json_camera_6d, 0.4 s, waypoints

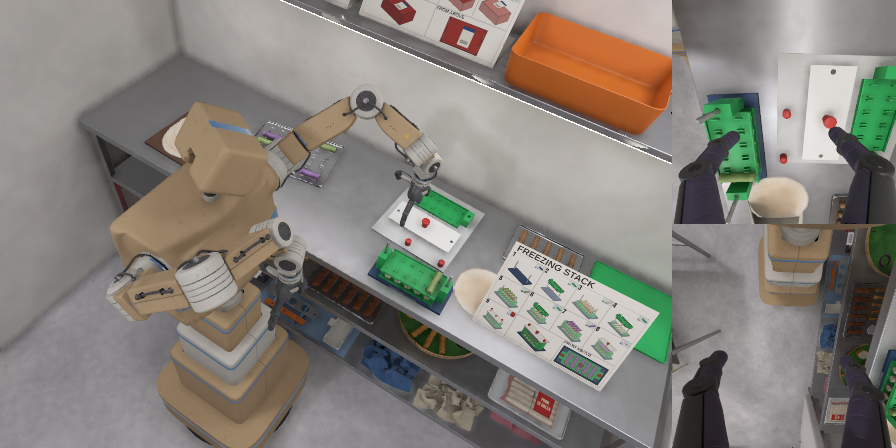R -125 213 1320, -9 62 78, 53 -63 57, 126, tips 0 -74 146, 0 74 147. L 247 -41 1649, -9 62 78, 53 -63 57, 104, tips 0 60 146, 0 -60 147. Base. Camera 1414, 9 -62 -78
{"right": {"position": [-0.125, 0.213, 1.320], "rotation": [-0.843, -0.466, 0.270, 0.530, -0.630, 0.567], "gripper": 0.126, "thumb": [0.000, -0.074, 0.146], "index": [0.000, 0.074, 0.147]}, "left": {"position": [0.247, -0.041, 1.649], "rotation": [-0.844, -0.464, 0.268, 0.528, -0.633, 0.567], "gripper": 0.104, "thumb": [0.000, 0.060, 0.146], "index": [0.000, -0.060, 0.147]}, "base": [0.000, 0.000, 0.000]}

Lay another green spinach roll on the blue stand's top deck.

{"right": {"position": [-0.125, 0.214, 1.320], "rotation": [-0.843, -0.466, 0.270, 0.530, -0.630, 0.568], "gripper": 0.126, "thumb": [0.000, -0.074, 0.146], "index": [0.000, 0.074, 0.147]}, "left": {"position": [0.166, -0.152, 1.732], "rotation": [-0.991, -0.129, -0.015, 0.091, -0.773, 0.628], "gripper": 0.104, "thumb": [0.000, 0.061, 0.146], "index": [0.000, -0.061, 0.147]}, "base": [0.000, 0.000, 0.000]}
